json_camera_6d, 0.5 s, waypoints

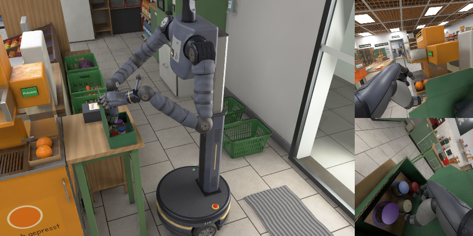R -363 37 1712, -24 86 45, 30 51 -81, 35, tips 15 12 124, 15 80 125, 7 43 70, -10 41 61, -22 40 55. L -344 -63 1471, -60 44 67, 79 23 57, 31, tips 15 -15 124, 15 -79 126, 6 -44 75, -10 -40 66, -21 -39 60. Base. Camera 1017, -1 -84 -54
{"right": {"position": [-0.363, 0.037, 1.712], "rotation": [0.922, 0.059, 0.382, 0.301, 0.510, -0.806], "gripper": 0.035, "thumb": [0.015, 0.012, 0.124], "index": [0.015, 0.080, 0.125], "middle": [0.007, 0.043, 0.070], "ring": [-0.010, 0.041, 0.061], "little": [-0.022, 0.040, 0.055]}, "left": {"position": [-0.344, -0.063, 1.471], "rotation": [-0.094, -0.869, 0.486, 0.792, 0.231, 0.566], "gripper": 0.031, "thumb": [0.015, -0.015, 0.124], "index": [0.015, -0.079, 0.126], "middle": [0.006, -0.044, 0.075], "ring": [-0.010, -0.040, 0.066], "little": [-0.021, -0.039, 0.060]}, "base": [0.000, 0.000, 0.000]}

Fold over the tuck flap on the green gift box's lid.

{"right": {"position": [-0.349, -0.023, 1.714], "rotation": [0.987, 0.073, 0.142, 0.102, 0.397, -0.912], "gripper": 0.034, "thumb": [0.015, 0.013, 0.124], "index": [0.015, 0.080, 0.125], "middle": [0.007, 0.044, 0.073], "ring": [-0.010, 0.041, 0.065], "little": [-0.022, 0.040, 0.059]}, "left": {"position": [-0.374, -0.116, 1.541], "rotation": [-0.159, -0.752, 0.640, 0.777, 0.304, 0.551], "gripper": 0.031, "thumb": [0.015, -0.015, 0.124], "index": [0.015, -0.078, 0.125], "middle": [0.006, -0.044, 0.075], "ring": [-0.010, -0.041, 0.066], "little": [-0.020, -0.039, 0.059]}, "base": [0.000, 0.000, 0.000]}
